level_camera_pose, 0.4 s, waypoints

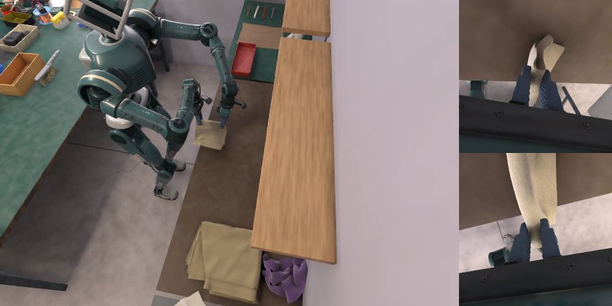R -152 1040 837, 16 95 -28, -17 -26 -95, 15. L -35 1039 817, -18 96 -22, -17 -25 -95, 14. Base. Camera 1929, 0 85 53, 100 0 0
R462760459516595472483474405015 L491760454482596478483475405014 B500500500

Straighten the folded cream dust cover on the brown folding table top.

R464771469516594469484471406011 L493770464481595475483472406011
